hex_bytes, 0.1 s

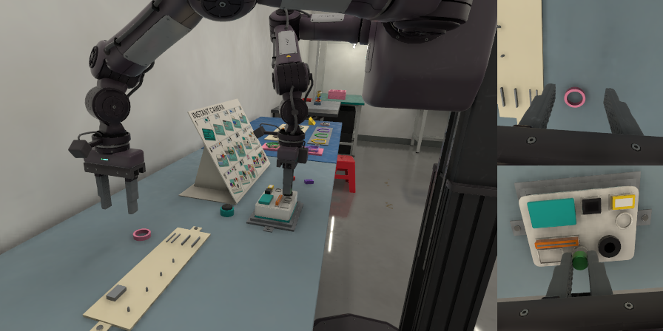R 113 309 771, 0 100 0, 29 0 96, 16. L -264 284 590, 0 100 1, -95 0 30, 56. Base. Camera 391, 1 31 95, 100 -3 0

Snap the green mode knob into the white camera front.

80780B82B800800800FFF8008008008008008007EA800800800
